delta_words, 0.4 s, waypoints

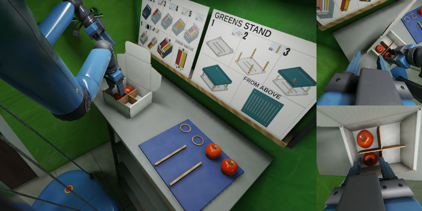R -166 548 690, 12 98 15, 79 0 -62, 59. L -210 395 833, 60 80 -3, -6 0 -100, 50. Base. Camera 631, 5 68 73, 100 -7 0

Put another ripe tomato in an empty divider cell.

R right 117 up 19 near 86 tipaway 1 cw 7 tipright 1 open 11 L right 0 tipaway 0 B500500500
